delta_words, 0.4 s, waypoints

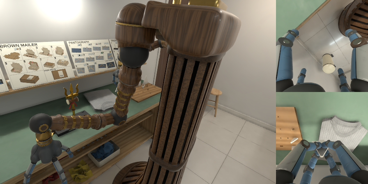R -117 619 1333, -6 100 7, -100 -6 -3, 7, tips 0 -14 177, 12 -2 177, -1 12 178, -13 1 178. L -360 723 518, 0 100 0, 56 0 83, 195, tips 0 110 179, 110 0 179, 0 -110 179, -110 0 179. Base. Camera 791, 4 45 89, 100 -10 0

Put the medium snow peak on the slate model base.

R left 43 up 11 near 112 tipaway 0 close 7t500509495i489511494m504484490r515492491 L right 0 tipaway 0 B500500500
